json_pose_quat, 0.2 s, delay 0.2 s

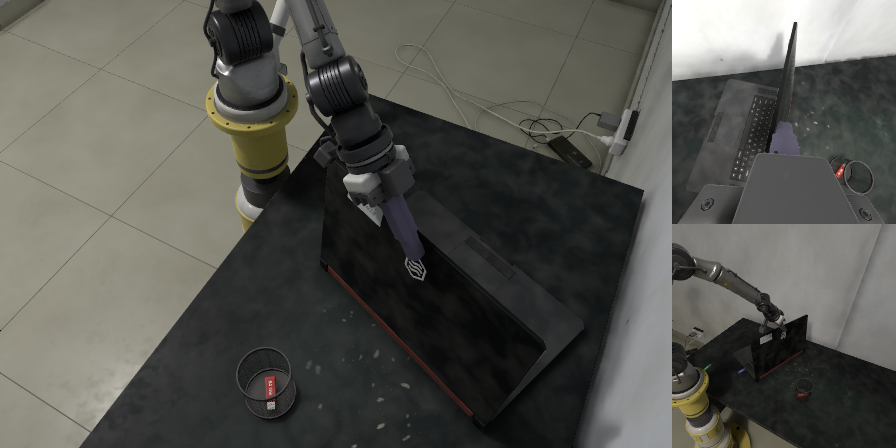R 426 -229 269, 56 -16 -81, -26 -97 1, 0. Camera 532 -625 886, -29 51 -81, 88 48 -1
{"arm": {"position": [0.426, -0.229, 0.269], "rotation": [0.046, 0.945, -0.123, 0.301], "gripper": 0.000}}

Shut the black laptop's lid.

{"arm": {"position": [0.457, -0.143, 0.237], "rotation": [0.010, 0.953, -0.038, 0.300]}}
